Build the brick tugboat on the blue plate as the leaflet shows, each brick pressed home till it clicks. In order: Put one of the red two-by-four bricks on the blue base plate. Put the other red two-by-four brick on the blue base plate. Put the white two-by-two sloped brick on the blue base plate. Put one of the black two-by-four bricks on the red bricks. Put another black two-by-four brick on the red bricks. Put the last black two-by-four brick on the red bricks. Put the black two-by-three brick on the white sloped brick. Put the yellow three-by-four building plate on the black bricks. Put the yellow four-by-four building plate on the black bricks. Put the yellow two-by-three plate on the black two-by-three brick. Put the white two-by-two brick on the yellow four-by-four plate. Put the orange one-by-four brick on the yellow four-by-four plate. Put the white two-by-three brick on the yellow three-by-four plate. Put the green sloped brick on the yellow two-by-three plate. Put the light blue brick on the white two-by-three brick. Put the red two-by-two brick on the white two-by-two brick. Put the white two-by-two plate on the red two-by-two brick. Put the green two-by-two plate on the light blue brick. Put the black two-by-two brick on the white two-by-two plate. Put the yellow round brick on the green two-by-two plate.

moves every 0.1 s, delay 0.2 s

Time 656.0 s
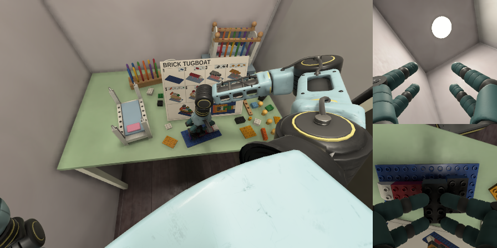C557 R522647339500600500407500464012t519486608i519514609m481515609r481485609e590560325 L427539252515405527581527552046t519531631i519468631m481469631r481531631e463610178 E466557

R497507498
R497503500
R497502501
R499502500
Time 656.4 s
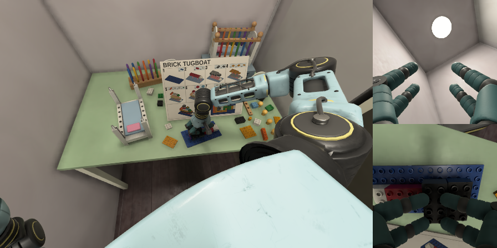C557 R521651338500600500407500464012t519486608i519514609m481515609r481485609e588561325 L427539252515405527581527552046t519531631i519468631m481469631r481531631e463610178 E466557

R500502499
R501502497
R501502496
R501502498
